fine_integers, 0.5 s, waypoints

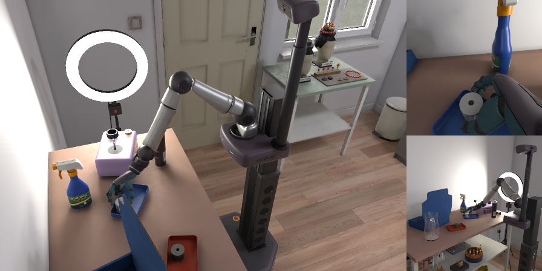R 693 119 1041, 17 66 -73, 97 -25 0, 61, tips 15 9 125, 23 85 126, 6 85 125, -10 40 66, -21 39 59. Base. Camera 736 1144 2120, -30 -75 -59, -93 36 2
69287,11920,104126,-20303,-15772,-8025,6134,1534,858,12479,2333,8527,12568,643,8458,12500,-978,4037,6594,-2118,3885,5944,0,0,0

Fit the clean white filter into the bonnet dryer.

69265,11974,103873,-20146,-15853,-7868,5314,1532,1202,12478,2332,8008,12548,593,7912,12509,-979,4039,6506,-2117,3935,6003,-57,23,-2
